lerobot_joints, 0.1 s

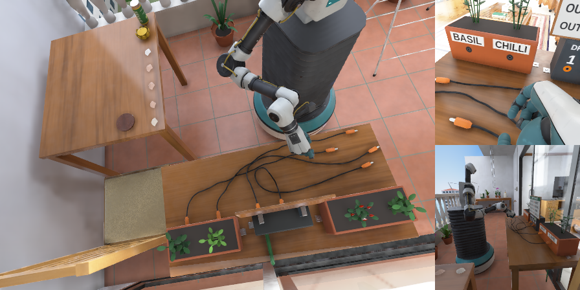R joints -3 48 122 40 -54 56, 482 -312 67, 18 49 -85, 94 -34 0, 12, tips 18 28 107, 18 66 108, 7 43 74, -10 40 66, -22 40 59. Torso joints 235. Base. Camera 658 -643 1020, -36 0 -93, 44 88 -17
{"j1.pos": -2.6, "j2.pos": 48.3, "j3.pos": 122.1, "j4.pos": 40.3, "j5.pos": -54.3, "j6.pos": 56.5, "grip.pos": 12, "thumb_x.pos": 17.6, "thumb_y.pos": 27.7, "thumb_z.pos": 106.7, "index_x.pos": 17.6, "index_y.pos": 66.1, "index_z.pos": 107.9, "middle_x.pos": 6.6, "middle_y.pos": 43.2, "middle_z.pos": 74.3, "ring_x.pos": -10.3, "ring_y.pos": 40.1, "ring_z.pos": 65.7, "little_x.pos": -21.7, "little_y.pos": 39.5, "little_z.pos": 59.2, "t1.pos": 235.2, "forward.pos": 0.0, "left.pos": 0.0, "turn_left.pos": 0.0}

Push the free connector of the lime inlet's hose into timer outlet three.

{"j1.pos": -2.9, "j2.pos": 48.6, "j3.pos": 122.0, "j4.pos": 40.4, "j5.pos": -53.9, "j6.pos": 56.7, "grip.pos": 12, "thumb_x.pos": 17.6, "thumb_y.pos": 27.8, "thumb_z.pos": 106.7, "index_x.pos": 17.2, "index_y.pos": 66.4, "index_z.pos": 107.7, "middle_x.pos": 6.6, "middle_y.pos": 43.5, "middle_z.pos": 73.9, "ring_x.pos": -10.3, "ring_y.pos": 40.0, "ring_z.pos": 65.7, "little_x.pos": -20.9, "little_y.pos": 39.7, "little_z.pos": 58.7, "t1.pos": 235.2, "forward.pos": 13.6, "left.pos": 43.1, "turn_left.pos": -0.2}
